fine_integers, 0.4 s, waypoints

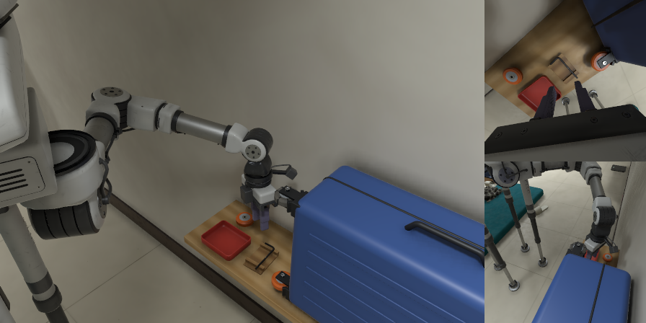R 656 101 143, 0 -9 -100, -2 -100 9, 36. Base. Camera 285 -598 878, 34 75 -57, 90 -43 -2
65565,10071,14258,30514,-326,-2,3642,0,0,0

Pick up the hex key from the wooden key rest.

68023,9368,5501,29601,7022,486,3642,21,-16,1
